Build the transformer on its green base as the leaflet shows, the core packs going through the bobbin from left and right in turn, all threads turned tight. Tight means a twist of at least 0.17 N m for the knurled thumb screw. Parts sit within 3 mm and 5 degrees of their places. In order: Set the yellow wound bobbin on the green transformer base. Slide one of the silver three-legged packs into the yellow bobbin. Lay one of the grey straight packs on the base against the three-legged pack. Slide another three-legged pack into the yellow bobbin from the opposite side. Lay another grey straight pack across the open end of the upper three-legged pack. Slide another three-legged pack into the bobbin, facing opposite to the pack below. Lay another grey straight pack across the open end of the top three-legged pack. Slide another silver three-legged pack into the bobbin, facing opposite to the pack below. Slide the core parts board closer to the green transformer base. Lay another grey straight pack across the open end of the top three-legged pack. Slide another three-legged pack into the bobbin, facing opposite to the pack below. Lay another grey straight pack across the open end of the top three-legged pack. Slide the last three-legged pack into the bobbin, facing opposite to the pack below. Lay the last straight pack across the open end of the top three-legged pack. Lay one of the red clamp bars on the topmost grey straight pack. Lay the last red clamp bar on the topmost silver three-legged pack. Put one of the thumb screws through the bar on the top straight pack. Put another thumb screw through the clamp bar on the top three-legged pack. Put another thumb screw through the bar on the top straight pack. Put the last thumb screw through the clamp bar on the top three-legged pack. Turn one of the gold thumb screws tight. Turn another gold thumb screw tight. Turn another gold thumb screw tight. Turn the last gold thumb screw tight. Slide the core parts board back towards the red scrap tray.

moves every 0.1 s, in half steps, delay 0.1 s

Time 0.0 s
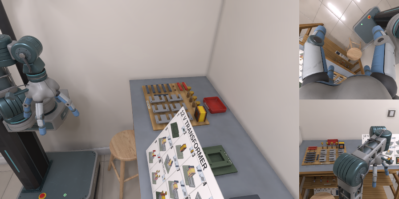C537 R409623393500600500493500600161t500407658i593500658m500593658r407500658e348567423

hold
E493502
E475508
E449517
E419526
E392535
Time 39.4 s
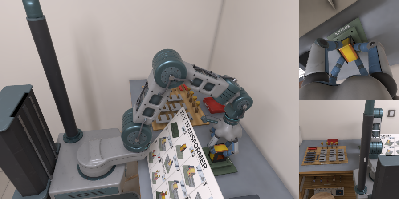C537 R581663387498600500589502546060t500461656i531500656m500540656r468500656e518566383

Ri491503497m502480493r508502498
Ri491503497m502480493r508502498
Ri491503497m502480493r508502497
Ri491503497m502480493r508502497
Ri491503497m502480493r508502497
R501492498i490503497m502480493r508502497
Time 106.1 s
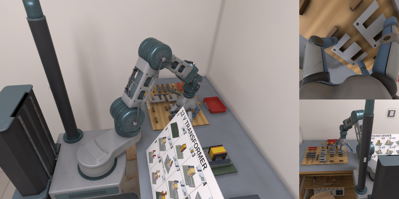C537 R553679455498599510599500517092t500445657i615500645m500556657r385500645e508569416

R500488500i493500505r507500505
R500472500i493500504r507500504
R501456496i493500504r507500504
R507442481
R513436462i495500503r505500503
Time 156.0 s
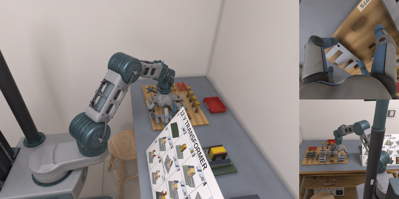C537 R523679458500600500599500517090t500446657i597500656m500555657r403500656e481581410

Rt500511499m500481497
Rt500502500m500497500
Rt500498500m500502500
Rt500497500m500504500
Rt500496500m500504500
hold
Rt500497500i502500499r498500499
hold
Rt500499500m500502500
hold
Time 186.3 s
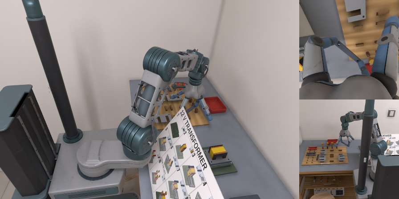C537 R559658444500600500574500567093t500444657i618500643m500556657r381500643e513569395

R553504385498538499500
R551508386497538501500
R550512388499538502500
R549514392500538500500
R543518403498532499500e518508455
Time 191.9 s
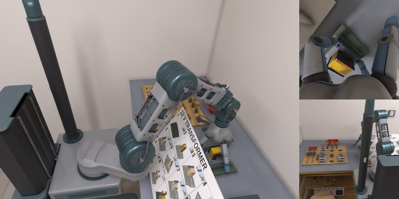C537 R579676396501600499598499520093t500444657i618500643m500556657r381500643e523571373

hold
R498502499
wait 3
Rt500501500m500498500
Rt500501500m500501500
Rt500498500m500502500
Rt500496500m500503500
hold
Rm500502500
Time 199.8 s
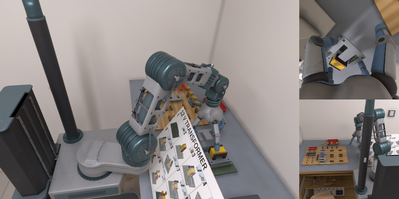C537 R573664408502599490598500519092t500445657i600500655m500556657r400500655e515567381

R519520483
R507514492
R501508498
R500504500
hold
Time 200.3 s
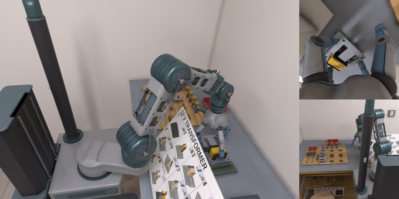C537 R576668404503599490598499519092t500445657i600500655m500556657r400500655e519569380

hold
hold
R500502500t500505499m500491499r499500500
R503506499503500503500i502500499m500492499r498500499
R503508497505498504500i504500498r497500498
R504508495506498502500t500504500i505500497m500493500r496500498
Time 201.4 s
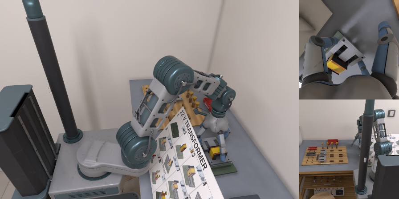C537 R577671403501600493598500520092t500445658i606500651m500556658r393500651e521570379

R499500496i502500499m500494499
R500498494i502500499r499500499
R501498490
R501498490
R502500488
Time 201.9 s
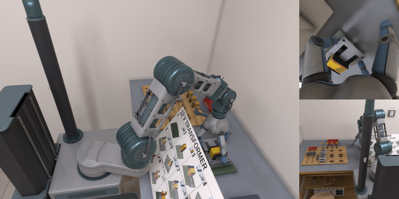C537 R578672402501600493598500520092t500445658i610500649m500556657r391500650e521570378

R502500488
R502500488
R502500488
R502502488
R502502488
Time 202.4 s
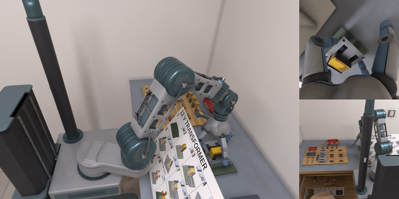C537 R578672399501600493598500520092t500445658i610500649m500556657r391500649e521570377

R501500490
R501500490
R502500488
R502502488
R502502488
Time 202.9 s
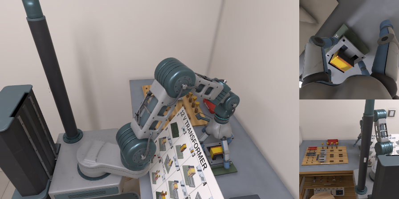C537 R579673396501600493598500520092t500445658i610500649m500556657r391500649e522570375

R502500488
R502500488
R501500490
R501500490
R501498490
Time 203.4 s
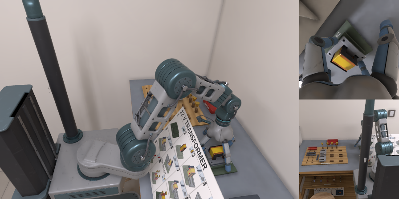C537 R579673393501600493598500520092t500445658i610500649m500556657r391500649e522570374

R501498492
R499500496
hold
R500500500
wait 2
R500500500t500501500m500496500
Rt500494502i496500503m500506503r504500503
Rt500478503i490500506m500519504r509500506
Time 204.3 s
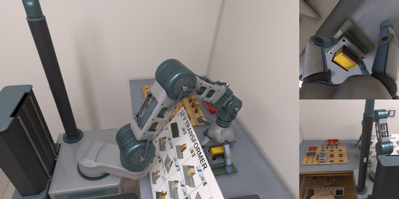C537 R580674392501600493598500520092t500445658i610500649m500557657r391500649e522570373

Rt500469501i486500507m500531501r514500507
Rt500470498i487500506m500531498r512500506
hold
Rt500491498
Rt500496499
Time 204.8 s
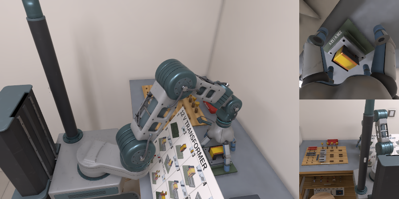C537 R580674391501600493598500520161t500409658i595500657m500591659r405500657e522570373

Rr501500500
R500498500t500512500i488500500m500489499r513500500
R500492500t500512500
R500484500t500511500i488500500r511500500
R500474500t500510499i489500499m500490499r511500499
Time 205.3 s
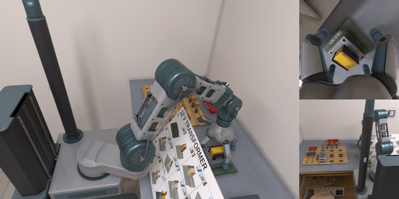C537 R580673391501600493598500520147t500418658i584500658m500583658r417500658e522570373

R499466502t500511500i489500500m500488500r511500500
R495464507t500511500i488500500m500488500r511500500
R490466518t500512500i488500500m500488500r512500500
R482472532t500511500i488500500m500488500r512500500
R477476547501502503500t500511500i488500500m500488500r511500500
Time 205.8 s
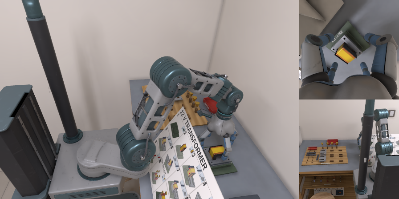C537 R578664394501600493598500520116t500434658i568500658m500568657r432500658e518568373

R469478559t500512500i488500500m500488500r512500500
R463480568502500501500t500512500i488500500m500488500r512500500e481496517
R461486575t500512500i488500500m500488500r512500500
R461488575502500501500t500512500i488500500m500488500r512500500
R459490579502502501500t500512500i488500500m500488500r512500500
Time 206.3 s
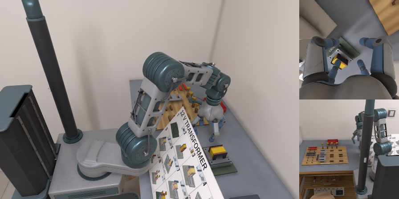C537 R569659411501600494598501520081t500451658i551500658m500551658r449500658e513566377

R457494578502502501500t500506500i488500500m500488500r512500500
R458496576502500501500t500505500i494500500m500495500r506500500
R458498576502500501500i495500500m500495500r505500500
R458498576504500501500t500508498i491500497m500491497r509500497
R457500578t500501500i498500500m500499500r502500500
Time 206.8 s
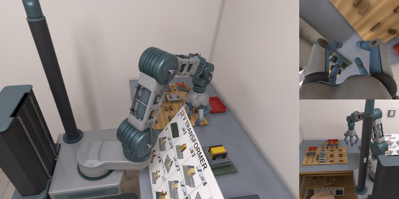C537 R558658432500600496598500518059t500462658i539500658m500539658r461500658e510566386

R460500577502502501500m500499500
R459502579m500502501
R460504577503500499500
R458508576504500499500
R458510576
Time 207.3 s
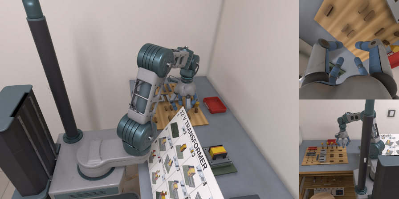C537 R547658452500600497598500518056t500463658i537500658m500537657r463500658e508567398

R461510575
R463514570502500501500
R467516563
R472518554504502501500
R476522543
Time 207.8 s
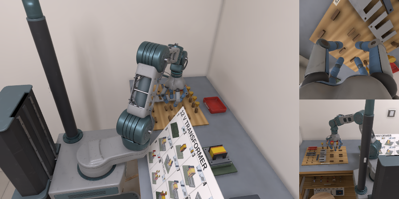C537 R537662471500600499598500517056t500463658i537500658m500537657r463500658e506570411

R483526530
R489528519
R497530508
R500526500
R501518498
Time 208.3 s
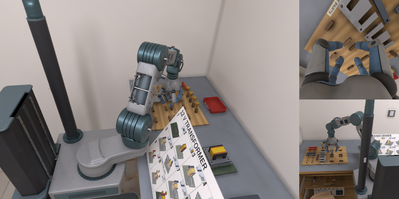C537 R534669477499600500599501516056t500463658i537500658m500537657r463500658e506573418

R500512500
R500508500
R500504500
R500502500
hold
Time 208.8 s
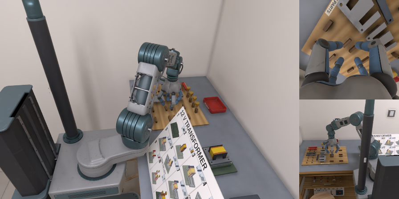C537 R534672477499600500599501517056t500463658i537500658m500537657r463500658e507573419

hold
hold
R499514497
R496530499501498498500
R496538499
R498534499
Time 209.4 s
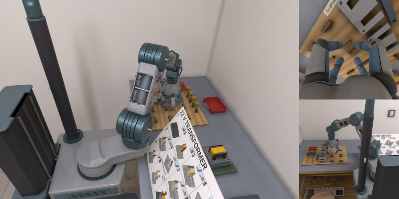C537 R534677477500600500598500517056t500463658i537500658m500537657r463500658e507575420

R501524498
R501516498e506510500
hold
hold
hold
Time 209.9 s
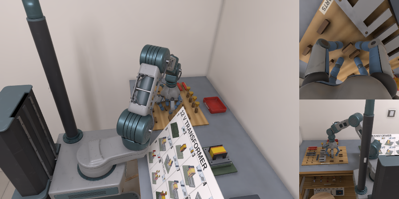C537 R534681476500600500598500517056t500463658i537500658m500537657r463500658e508576421

R499500502t500506500i494500500m500495500r506500500
R501500503500502500500t500513500i488500500m500489500r512500500
Ri488500500m500489500r512500500
Rt500504499i495500499m500495499r506500499
Rt500508496i487500494m500486494r513500494
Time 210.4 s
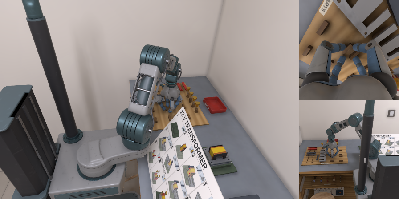C537 R534681477500600500599500517039t500472658i527500658m500530658r473500658e508577421

Rt500516491i477500487m500474487r523500487
Rt500521489i472500484m500470483r527500484
Ri481500488m500470484r519500488
R498498495t500521490i490500495m500468483r510500495
R493498489i492500496
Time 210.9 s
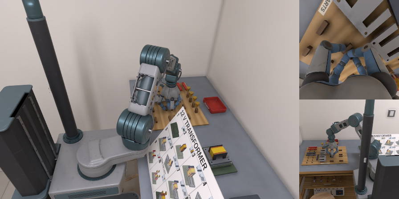C537 R534681477500600500599500517036t500473656i507500647m500528656r493500647e508577421

R491498478
R486498467
R482498455
R479498450
R481498451
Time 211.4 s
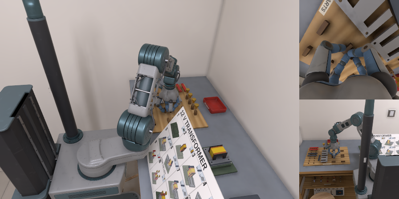C537 R531681471501600501599499517036t500474656i507500648m500529657r493500648e507574417

R479498450
R479498450
R478498450
R479498450
R479498450t500519491i491500494m500467482
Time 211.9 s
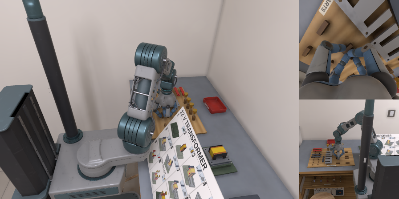C537 R526681459501600501599499517036t500474656i507500648m500529657r493500648e504570408

R480498455
R482498460
R486498467
R488498473
R491498478
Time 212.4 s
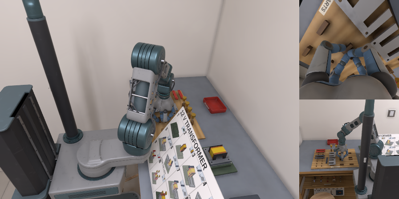C537 R523681450501600501599499517036t500474656i507500648m500529657r493500648e502567400

R493498483
hold
hold
hold
R499498497t500510496i495500497m500482492r504500497
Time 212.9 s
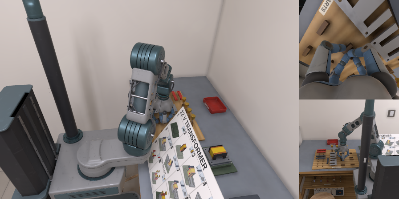C537 R522681448501600501599499517036t500474656i507500648m500529657r493500648e502566398

R499500502500500500500t500501500i501500500m500501500r501500500
Rt500498500i502500500m500502500r498500500
Rt500496500i504500501m500504500r496500501
Rt500491500i515500504m500508500r485500504
R500498500t500490500i520500506m500509500r480500506
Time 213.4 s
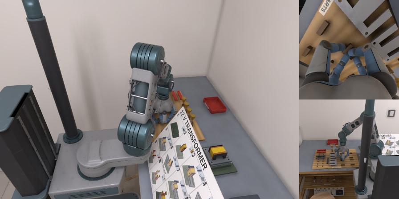C537 R522681448501600501599499517042t500471657i510500649m500532657r490500649e502566399

R500488500i520500506m500504500r480500506
R500478500t500498501i515500505m500499500r485500505
R500462500t500501501i509500503m500498500r490500503
R500452500i506500502r494500502
R500458500
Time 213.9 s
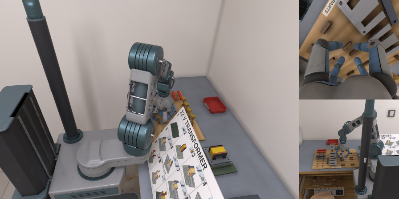C537 R522673448501600501599499517054t500463658i534500657m500536657r466500657e500565394

R500472500r498500501
R500486500
hold
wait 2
Rt500497501i505500502m500503501r495500501
Rt500484504i522500505m500516504r481500504
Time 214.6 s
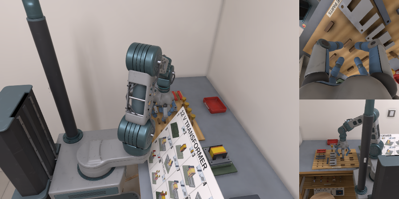C537 R522670448501600501599499517054t500464658i535500657m500536657r464500658e499564392

Rt500464505i559500499m500537505r446500500
Rt500453500i571500489m500548501r430500490
Rt500459496i562500482m500543497r431500477
Rm500527495r462500483
Ri516500489m500513496
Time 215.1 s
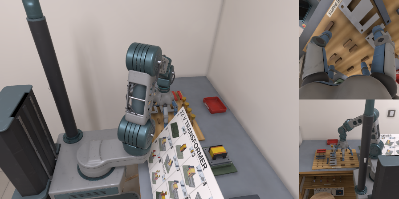C537 R522670448501600501599499517145t500417661i602500654m500580661r399500654e499564392

Ri509500493r491500493
Rt500499499i506500494r493500494
R500494500t500511499i506500494m500489499r493500494
R500484500m500488500
R500474506500506500500t500511500m500489500
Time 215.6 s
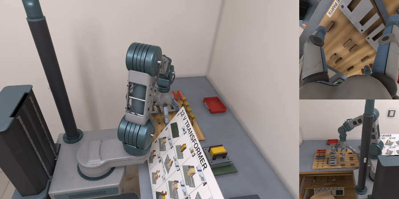C537 R522669448501600501599499517156t500413658i622500640m500588658r377500639e499564392

R498464518500516500500t500511500m500489500
R497460539500532500500t500512500m500489500
R495466562500548500500t500511500m500489500
R494476578500560500500t500511500m500489500
R493484587501568498500t500511500m500489500
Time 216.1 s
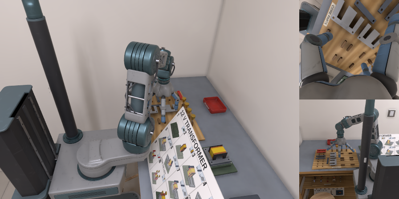C537 R521661456501600501600499494125t500429658i624500638m500573658r376500638e498564395

R492490588501570498500t500505500m500490500
R492496588503572499500t500505500m500496500
R493502591503572499500t500502500m500496500
R494508589503572499500t500509499i499500501m500490499r502500502
R493514587503568497500t500501500i500500499m500498500r500500501
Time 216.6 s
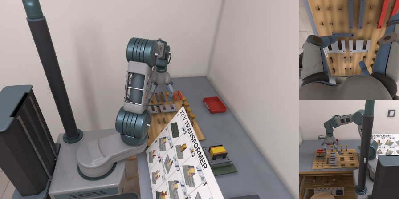C537 R519658479502600500576499435104t500439658i624500638m500562658r376500638e497568415

R494518583503566497500t500508499i499500501m500487498r503500503
R493522574503558499500t500496500i501500499m500503500r499500499
R495528562503550499500t500497500e502532554
R497530545503536499500
R500528530503524499500
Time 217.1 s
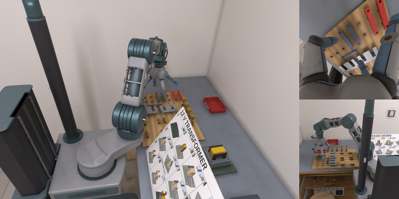C537 R517664500503600499530499405096t500442657i624500638m500556657r377500639e496576435

R498524518503514499500
R499518508
R500510500502502501500
R500506500
hold
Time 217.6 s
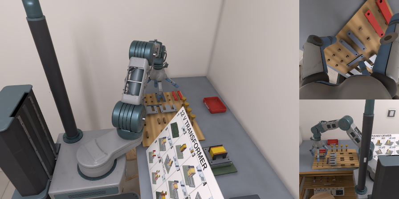C537 R517669505503600500517500401100t500440657i624500638m500559657r376500638e496579439

hold
hold
hold
Re492494506
Re484490509
Re481490510
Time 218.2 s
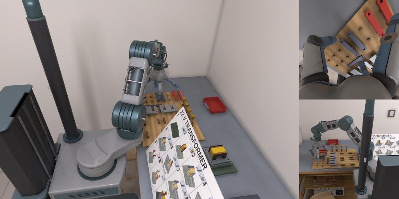C537 R517670505503600501517500401100t500440657i624500638m500559657r376500638e496579440

R500500500e481490510
Re481492512
Re479492512
hold
hold
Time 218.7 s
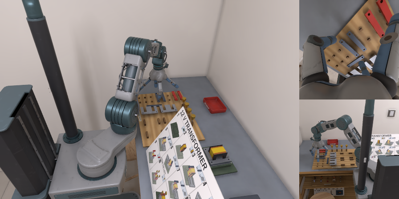C537 R517670505503600501517500401100t500440657i624500638m500559657r376500638e491576443

hold
R499516497
R497534497501500498500
R499542497
R501540498
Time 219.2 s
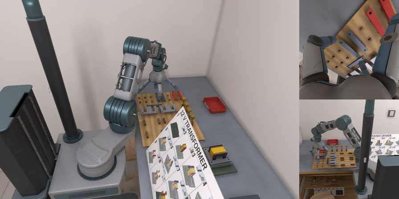C537 R517673504503600501517500401100t500440657i624500638m500559657r376500638e490577444

R501528498
R501518498
hold
hold
hold
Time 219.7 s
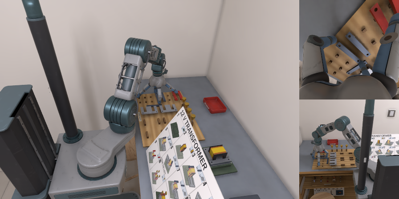C537 R517680504504600501517500401101t500440657i624500638m500560657r376500638e491579446

Rt500505500m500495500
hold
Rt500505500m500495500
Rt500501500m500499500
Rt500503500i498500501m500495500r502500502
Ri496500503r506500505
Ri495500505r507500506
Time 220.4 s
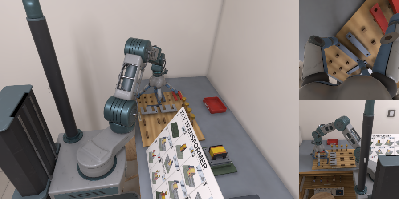C537 R517680504504600501517500401093t500444657i623500639m500557658r376500638e491579446

Rt500503500i495500504r507500506
Ri495500504r506500505
Ri494500504r505500504
R500498500i495500504m500495499
R500492500
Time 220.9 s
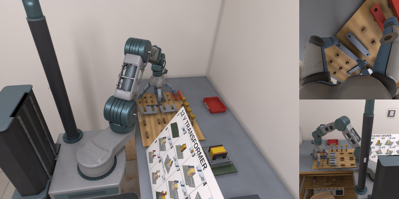C537 R517680504504600501517500401093t500445658i616500645m500556658r385500646e491579446

R500478500
R498458499
R501444496
R504438489498504499500
R516442472498510499500
